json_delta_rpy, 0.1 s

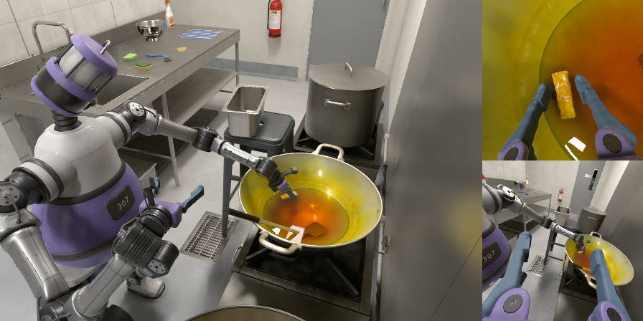R 467 -90 655, -18 98 -13, 98 18 -5, 100. L 641 473 237, 42 41 -81, 70 -71 0, 43. Camera 847 -606 1172, -31 76 -57, 93 37 -1

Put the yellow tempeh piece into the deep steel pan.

{"left": {"position": {"x": 2.3, "y": -2.5, "z": -2.6}}}
